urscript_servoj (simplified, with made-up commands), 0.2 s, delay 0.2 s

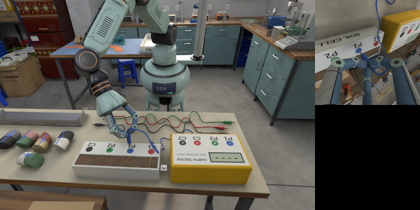R joints 21 41 79 51 52 -106, 637 -100 121, 39 47 -79, 47 64 61, 5, tips 0 -10 132, 10 5 133, -9 5 133. Torso joints 281. Base. Camera 1052 30 516, -83 -6 -56, -6 100 -3
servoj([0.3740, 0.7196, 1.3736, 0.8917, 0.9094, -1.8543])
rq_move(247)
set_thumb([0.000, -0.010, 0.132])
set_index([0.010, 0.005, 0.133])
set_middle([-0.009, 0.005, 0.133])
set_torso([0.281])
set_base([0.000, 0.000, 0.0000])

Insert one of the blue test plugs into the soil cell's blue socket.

servoj([0.3718, 0.7456, 1.3537, 0.8953, 0.9039, -1.8588])
rq_move(255)
set_thumb([0.000, -0.009, 0.132])
set_index([0.006, 0.004, 0.131])
set_middle([-0.005, 0.003, 0.131])
